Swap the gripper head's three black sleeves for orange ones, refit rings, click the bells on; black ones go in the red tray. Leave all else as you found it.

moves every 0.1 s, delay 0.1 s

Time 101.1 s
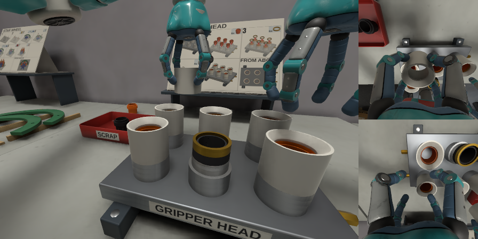C520 R541511294500600500451500587065t500460623i539500623m500539623r460500623e597465247 L506508331500600499587501549052t500532622i531500623m500466623r466500623e435466337 E534521

R453502491 L491508552i478499492m499525491
R453503492 L492515549i478499492m499525491
R457505493e470497512 L493524545i478499492m499525491r525499491
R465508493e474501510 L494534538i479499492m499525491r525499491
R476510495e484505506 L496541528i479499492m498525491r525499491
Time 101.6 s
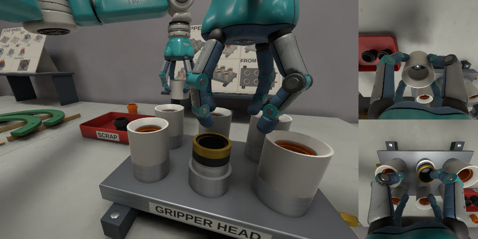C520 R517515291501600500452500587065t500460623i539500623m500539623r460500623e581465255 L501518358499600499587501549052t500532622i531500623m500467623r466500623e432471337 E534521

R490514497 L497547519i479499492m498525491r525499491
R498514499 L499547512i479499492m498525491r525499491
R500512499 L499540506i479499492m498525491r525499491
R500508499 L499531502i479499492m498525490r525499490
R500504499 L499520500i479499492m498525490r525499490
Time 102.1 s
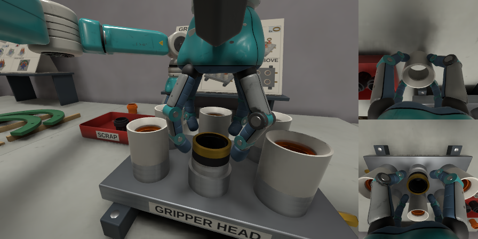C520 R512522290500600500452500587065t500460623i539500623m500539623r460500623e576468257 L500542366499600500588501548052t500532622i531500623m500467623r466500623e434482337 E534521

R499501499 L500512499i479499492m498525491r525499491
L500506499i479499492m498525491r525499491
L500502499i479499492m498525491r525499491
R500499500 Li479499492m498525490r525499490
Li479499492m498525490r525499490
